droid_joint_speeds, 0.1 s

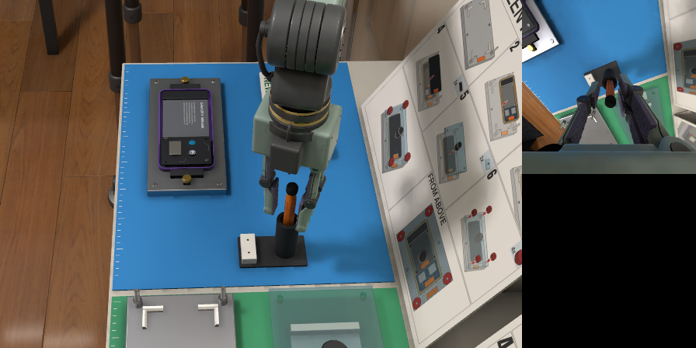R joints -40 100 88 52 -96 -98 7, 876 156 91, 0 0 -100, 33 94 0, 30. Torso joints 567. Camera 1552 73 851, -69 5 -72, 2 100 5

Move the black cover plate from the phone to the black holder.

[-0.10, 0.20, -0.20, 0.23, -0.09, -0.27, -0.36, 0.41, 0.000]
